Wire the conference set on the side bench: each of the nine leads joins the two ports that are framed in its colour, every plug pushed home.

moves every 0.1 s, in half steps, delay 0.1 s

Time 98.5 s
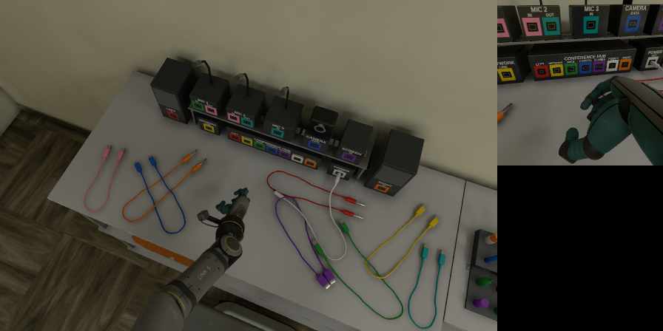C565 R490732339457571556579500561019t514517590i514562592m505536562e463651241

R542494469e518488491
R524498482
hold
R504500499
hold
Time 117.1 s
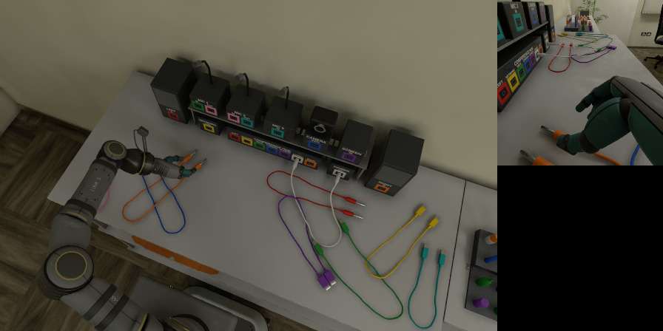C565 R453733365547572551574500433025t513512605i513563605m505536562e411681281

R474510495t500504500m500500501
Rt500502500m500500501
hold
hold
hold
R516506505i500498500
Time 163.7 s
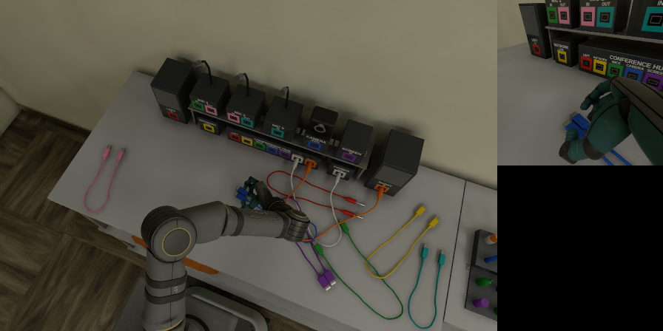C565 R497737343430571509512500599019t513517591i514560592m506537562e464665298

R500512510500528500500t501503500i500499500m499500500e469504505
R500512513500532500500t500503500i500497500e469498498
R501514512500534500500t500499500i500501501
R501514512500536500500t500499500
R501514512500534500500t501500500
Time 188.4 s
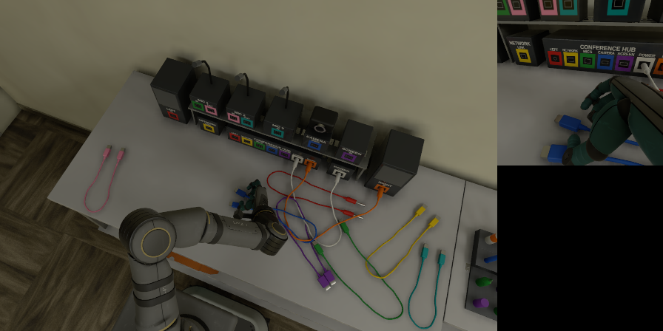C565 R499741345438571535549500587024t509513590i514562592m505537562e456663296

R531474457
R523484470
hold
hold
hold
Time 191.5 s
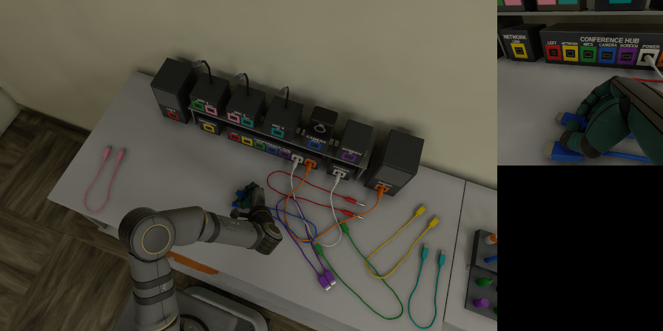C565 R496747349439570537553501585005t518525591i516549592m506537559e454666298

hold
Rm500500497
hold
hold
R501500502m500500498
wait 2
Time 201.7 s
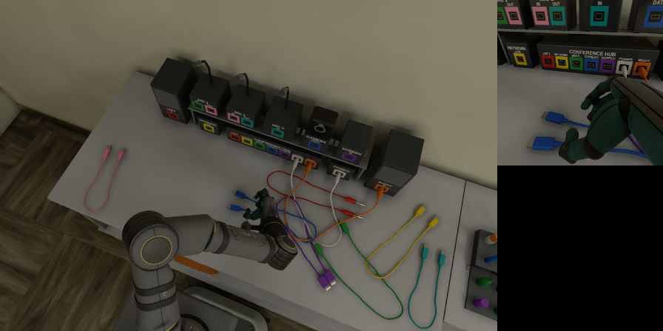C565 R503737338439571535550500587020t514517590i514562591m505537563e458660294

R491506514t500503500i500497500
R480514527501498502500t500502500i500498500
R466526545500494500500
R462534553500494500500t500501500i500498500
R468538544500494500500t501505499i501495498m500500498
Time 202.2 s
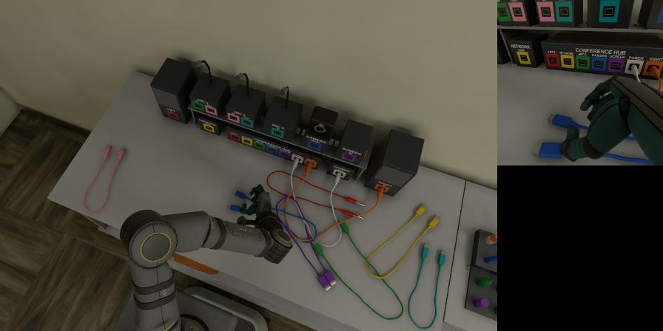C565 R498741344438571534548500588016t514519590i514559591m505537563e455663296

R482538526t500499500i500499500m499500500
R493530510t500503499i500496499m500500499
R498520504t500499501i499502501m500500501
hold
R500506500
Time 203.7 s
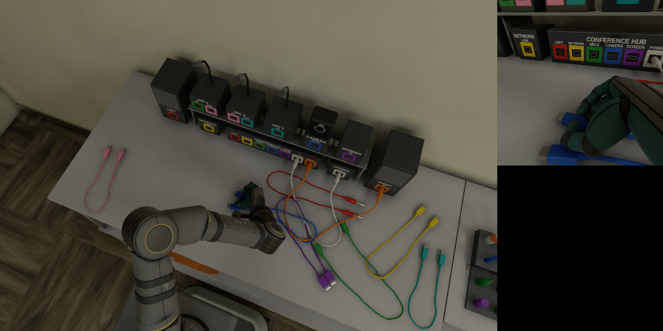C565 R496747348437570533547501588005t517525591i515550592m505537562e455666299

Rt498502498i500497498m500500499
Rt498506496i501494495m500500497
Rt499509495i502492494
Ri502492495m500500497
Rt499510496i502491496m500500497
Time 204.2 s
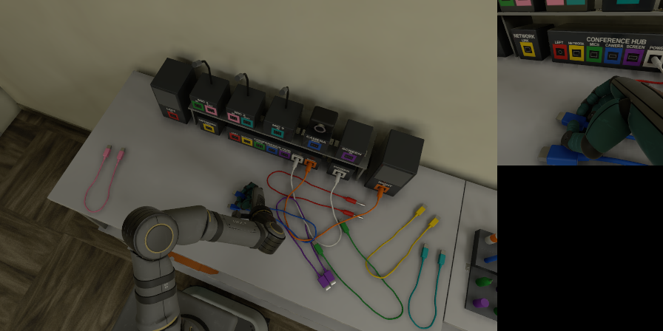C565 R496747348437570533547500588005t517525590i516549591m505537559e455666299

hold
Rm500500497
hold
hold
R500496500t499513494i501488493m500500498
R500486500m500500498
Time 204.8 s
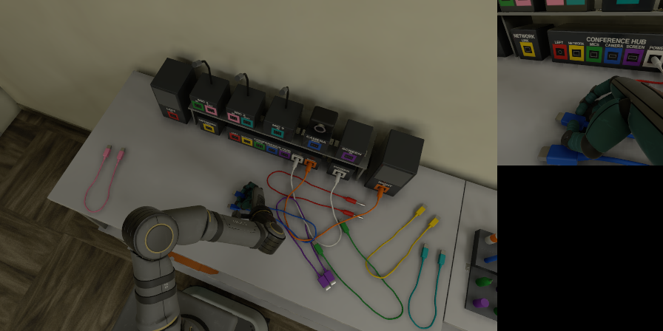C565 R496747348437570533547500588005t517525591i517549592m505537556e455666299

R501470502502504499500t500514493i501487492
R505456504500512500500t500510495i499491495m500501498
R513458510500528500500t501507497i499494497
R520468520500544500500
R525484526499560498500
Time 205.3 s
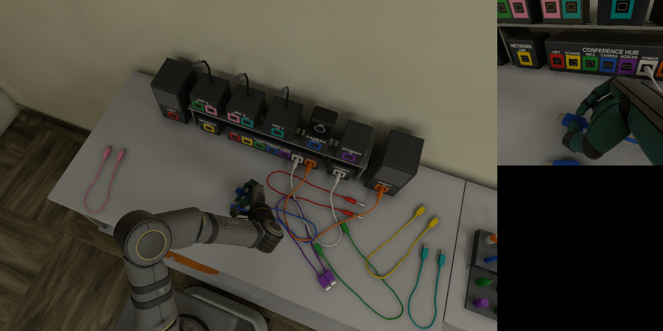C565 R497740349441571539556500583005t516525591i515549592m505538553e451660293

R527496533499570498500t500507497
R528502534499574498500t500509496i501492496
R531504535499576498500t500510496i501491495
R531504535497576500500t501511495i502490494
R529504536497576500500t501512494i502489493
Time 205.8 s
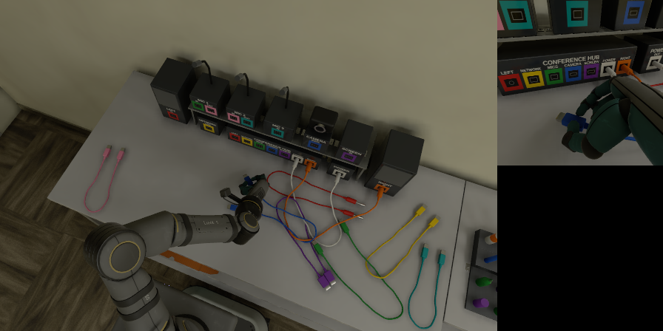C565 R504739357470572563590500543005t516525591i515549592m505538553e439659288

R529504536497576500500t501514493i502488492
R527504537497576500500i502487492
R529504539497576500500
R527504540497570500500
R525506541499556498500
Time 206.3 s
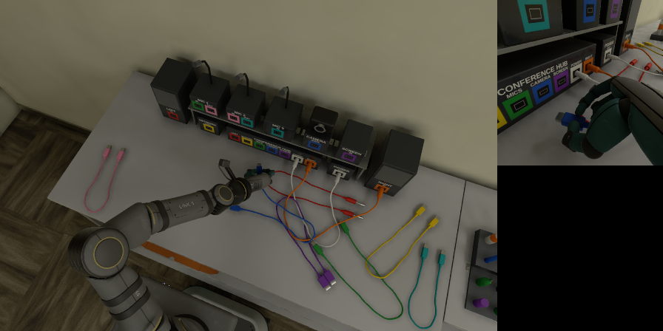C565 R512740366509573568599501486005t516526591i516549592m505538553e432667292

R523506540499540498500
R519508533500522500500t501512494i502489494e521524529
R514506522500510500500t501508496i501492496
R508502511t501507497i501494497
hold
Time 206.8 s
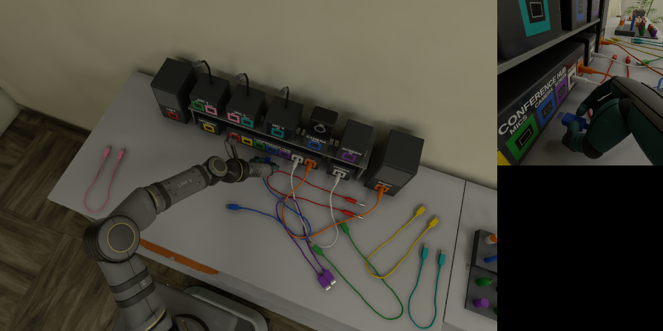C565 R516742373525573563593500463005t516526591i515549592m505538553e435673298

hold
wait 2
R501496502
R502494503497498500500
R505492504497496500500
R505492504496496498500
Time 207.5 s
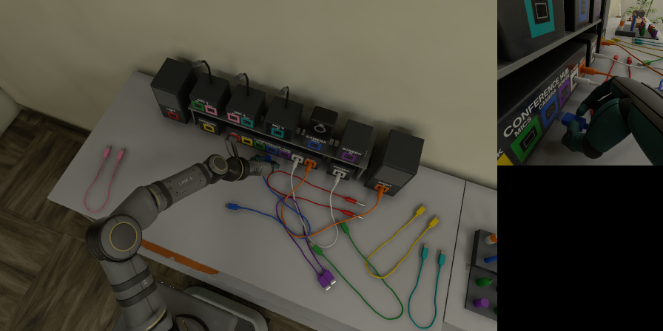C565 R516741374525574563593500463005t516526591i515549592m505538553e436672298

R505494506
R505496506
R505500506
R505500506
R504500509
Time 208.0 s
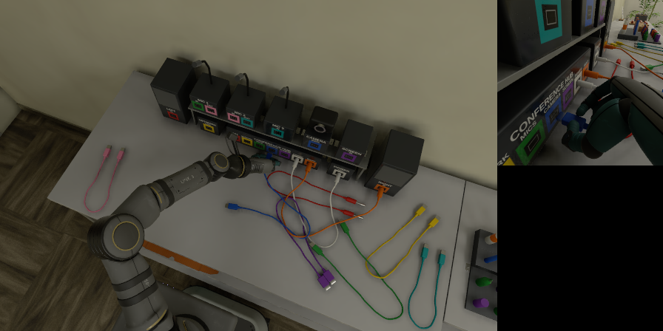C565 R517740375525574562593498465005t516526591i515549592m505538553e437673298

R504500509
R503500508
R505500506
Ri501493496
Rt502509496i502491495
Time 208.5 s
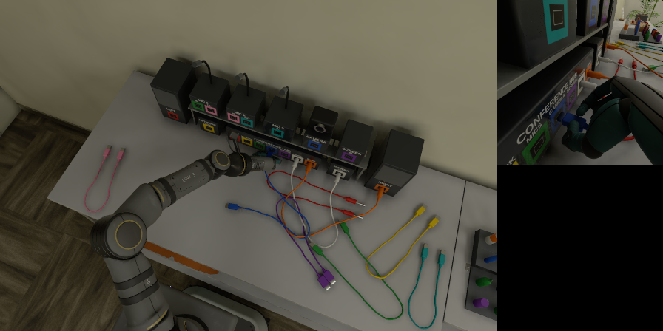C565 R518740376525574562593498464005t516526591i515549592m505538553e438673299

Rt501508497i501493496
Rt501507497
hold
Rt501508497i502492496
R502498503497498502500t501509496i502492495
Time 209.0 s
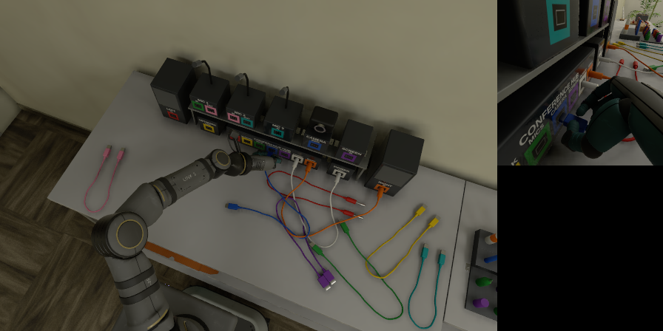C565 R518740377525574562594498465005t517526591i515549592m505538553e438673299

R504496505494496505500i502491495
R505496506494498505500t501511495i502490494
R505498506t499509496i501492496
R503500508498500501500t498505498i500496499
Rt497497502i498502503m500499510
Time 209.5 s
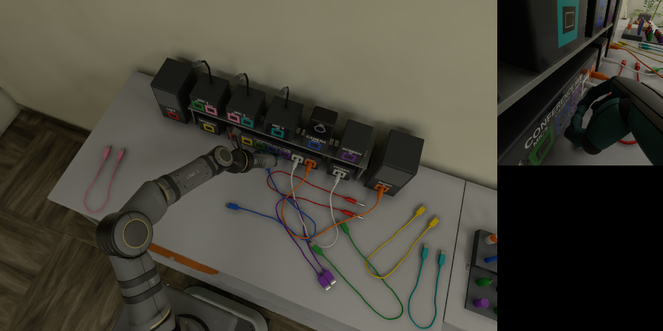C565 R518740378522577560594499466000t517533588i517542589m505538553e441672299

R502500503t498501502i499500503
Rt499502502
Rt500504501
Rt500504500
Rt500502500i500501500
Rt499495500i499507499
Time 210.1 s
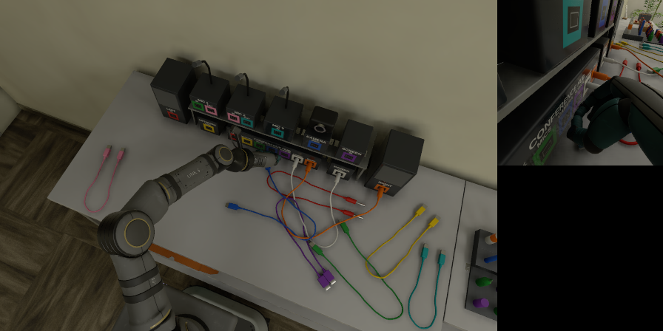C565 R518740379522577560594499466000t515534591i516544593m505537562e442672300

Rt500489499i499511499
Rt500488500i499511499
hold
Rt500496500
hold
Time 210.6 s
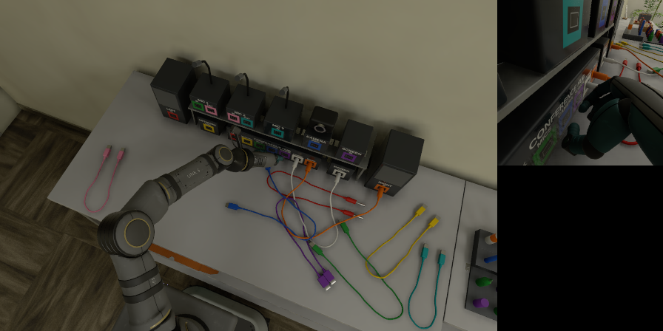C565 R518740379522577560594499466012t514522591i515556591m505537562e442672300

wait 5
R499500496
R498500491
hold
R501500494
hold
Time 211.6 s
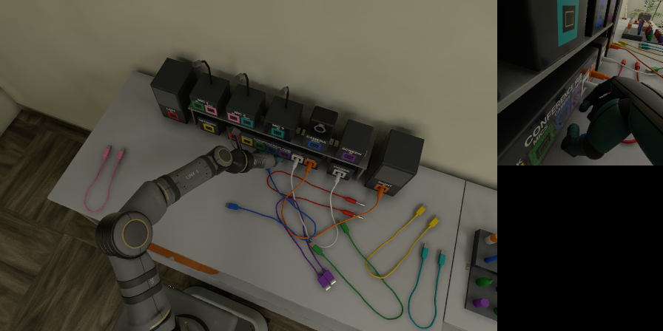C565 R518740377522577560594499466012t514522591i515556591m505537562e441672299

hold
R501494494
R502490489
R505484476
R510482463
R523484448502500499500
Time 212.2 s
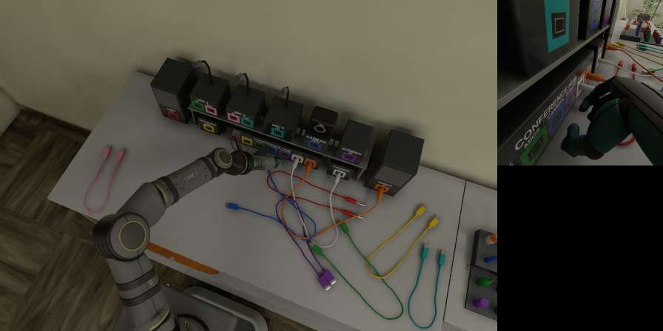C565 R519738374522577560594499466012t514522591i515556591m505537562e440669297

R538490434504502499500
R555498427
R565502427504502499500
R572504426504502499500
R575504427506504498500
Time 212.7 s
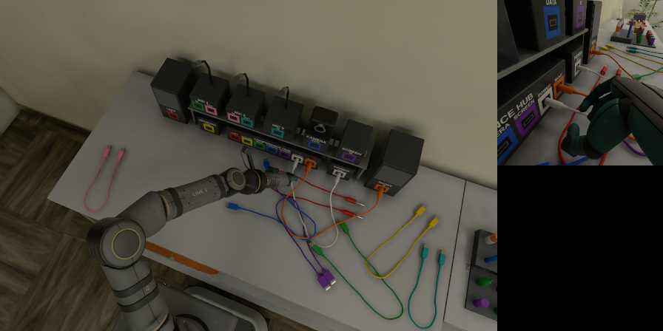C565 R530737358523575562594500465012t514522591i515556591m505537562e441665294

R575504427
R575504427506502498500
R576504428506502498500
R573504431
R561508442503502498500e535506514
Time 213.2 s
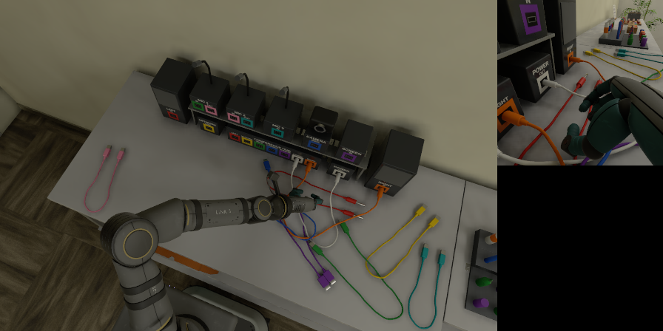C565 R547738342525572565593500463012t514522591i515556591m505537562e449664296

R545512454e525512516
R527518473502502499500
R513522488
R505526496
R502526499
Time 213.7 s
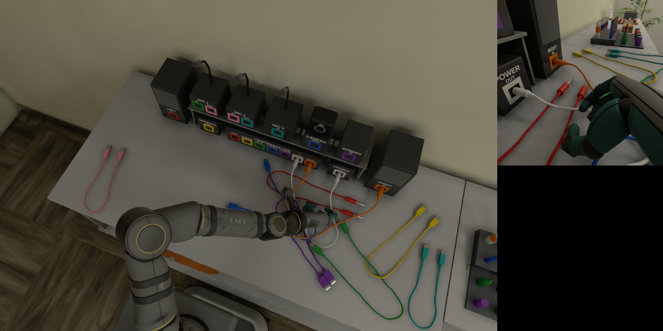C565 R553742336527571565593500462012t514522591i515556591m505537562e452667299

R502524499
R500522500
R501518502
R501512502t499497500i499503500
hold
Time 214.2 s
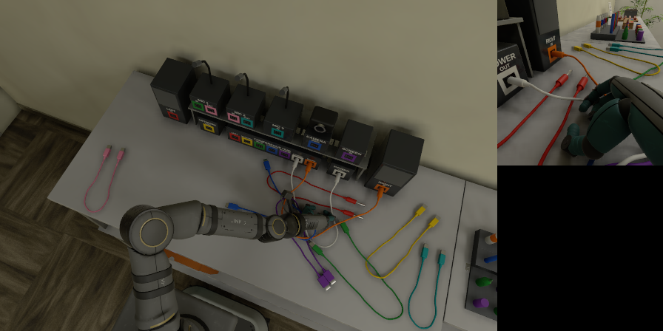C565 R553747336527571565593500462013t514522591i514557591m505537562e452672302

hold
Rt500499500
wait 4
Rt500498500i500502500
R500492500
R499482498t500498500
R491470492
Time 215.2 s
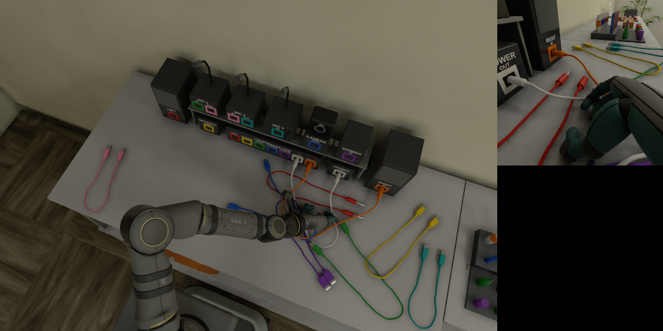C565 R553745336527571565593500462019t514518591i514561591m505537562e452670301

R482462483
R469462471
R460466463
R460474463
R469480471
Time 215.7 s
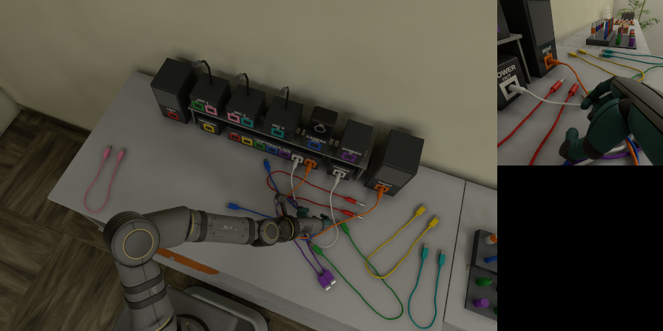C565 R546738330527571565593500462019t514517591i514561591m505537562e445663294

R482490483
hold
hold
hold
R500490500
R499482498
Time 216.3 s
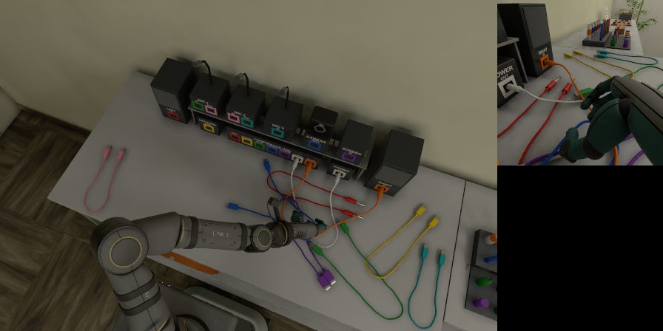C565 R544736328527571565593500462019t514517591i514561591m505537562e443661291

R493472488
R485470476
R471476457
R461484444
R461492447
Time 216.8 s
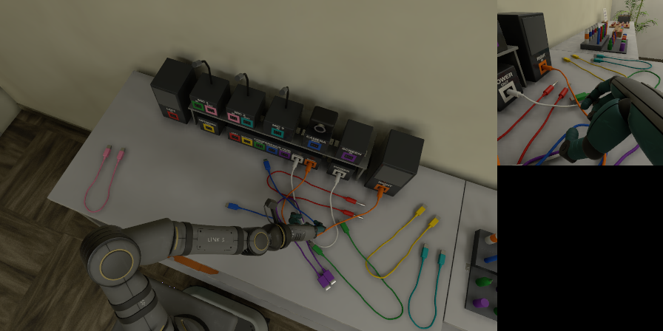C565 R540731322527571565593500462019t514517591i514561591m505537562e439656283

R470496460
R483498478
hold
hold
hold
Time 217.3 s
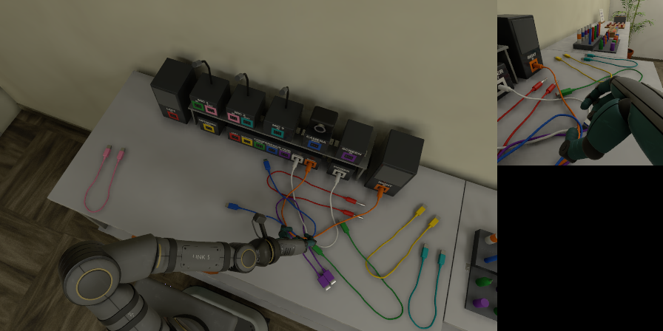C565 R535730315527571565593500462019t514517591i514561591m505537562e435655278

R495502514500496500500e495506504
R487502532500492500500e491508504
R471506561500486500500e488510504
R459506585500480500500e489510506
R450508604500474500500e490512507
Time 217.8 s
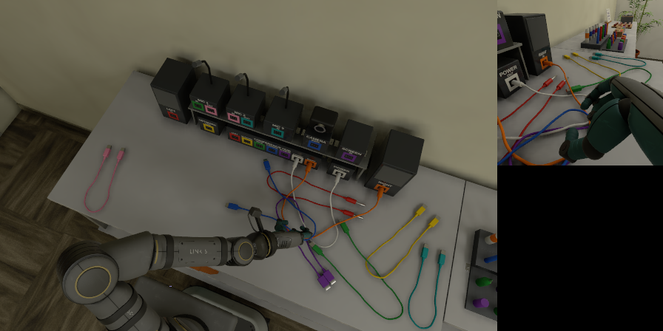C565 R530731325522571567595500469019t514517591i514561591m505537562e433656279

R446508612500472500500e494512512
R444510616501472502500e499512516
R443510615501472502500
R445516611501472502500
R451520601500474500500
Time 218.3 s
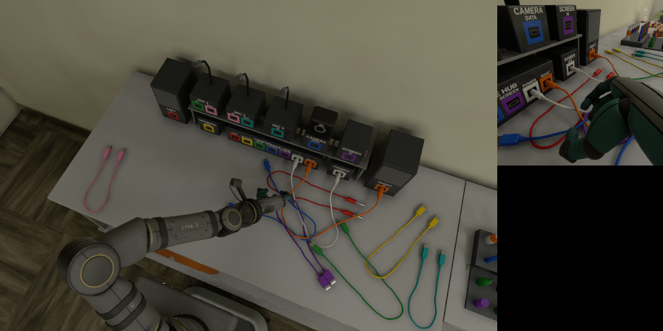C565 R517733350507571570600500490019t514517591i514561591m505537562e432659283

R461522579500480500500
R473518555500486500500
R486510528
R496504511
hold
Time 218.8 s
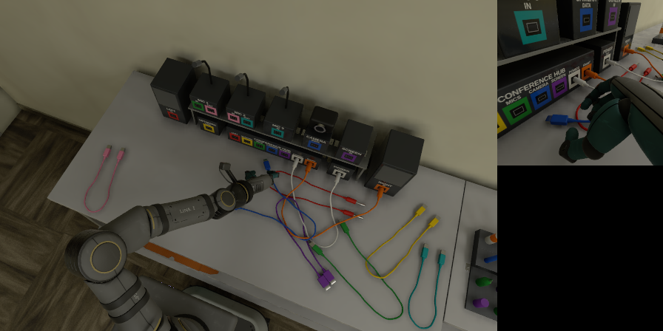C565 R511737362500571571600500500019t514517591i514561591m505537562e433662287

hold
R510506513500490500500t500501500i500499500
R516514525500480500500t500504499i500496499m500500499
R522520533500474500500t500501500i500499500m500499500
R522522533501472502500t500504499i500496499m500500499e548512534
R518522531501474502500t500501500i500500501m500500501
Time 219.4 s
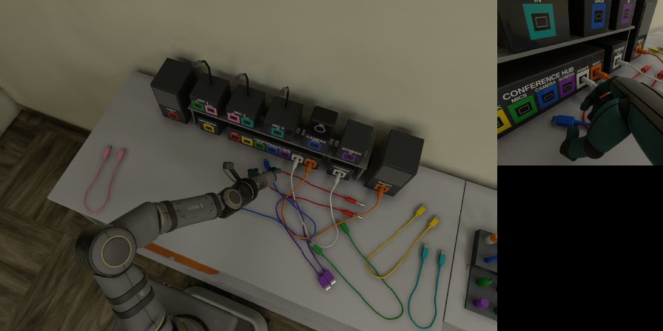C565 R513739367492571570599500512016t514519590i514559591m505536562e440664292

R517524530500476500500t500502500i500497500m500501500
R515528524500482500500t500499501i500501501m500500501
R511532514500488500500
R505526506
R502518503500496500500
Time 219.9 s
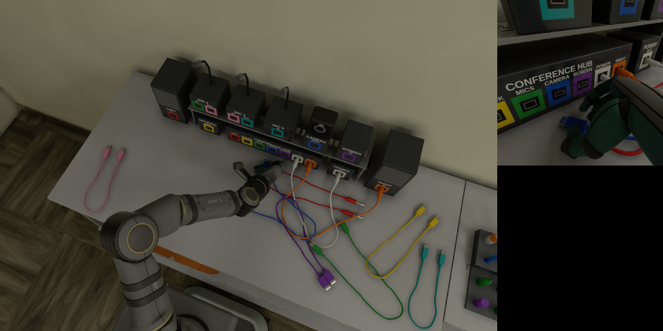C565 R516746372481571568596500527015t514520591i514558592m505537563e446669299

hold
hold
hold
Rt501503500i500497500
Rt501505500i501495500
Ri501495500
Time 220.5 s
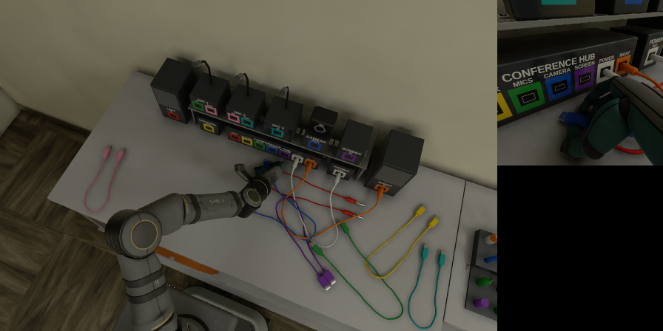C565 R516747372481571568596500528013t514521591i514557592m505536563e446670299

Ri500495500
Ri500495500
Rt500502500i500495500
Rt500497500i501494500
Rt500500499i501498499
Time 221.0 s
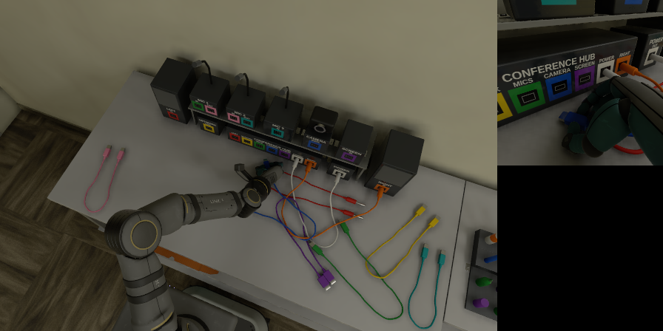C565 R516747372481571568596500528006t515525591i515551592m505536563e446670299

Rt500505497i501496497m500500498
Rt501508496i501496496m500500497
Rt500506498i500497498
Rt500505498i500495497m500500497
Ri501495497m500500497
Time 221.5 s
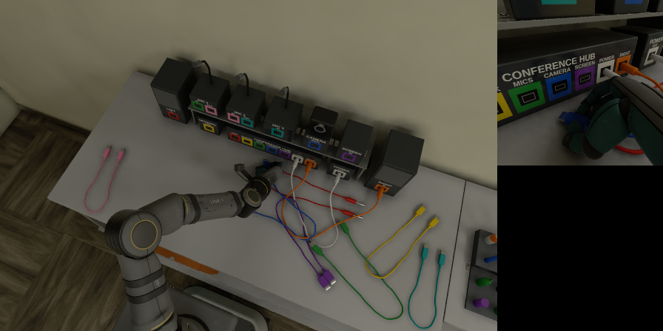C565 R516747372481571568596500528005t515525590i515550591m505537560e446670299

Rt500502499i501497499
Rm500500497
hold
Rt500503499i500496498m500500497
R502492499t501505498i501493497
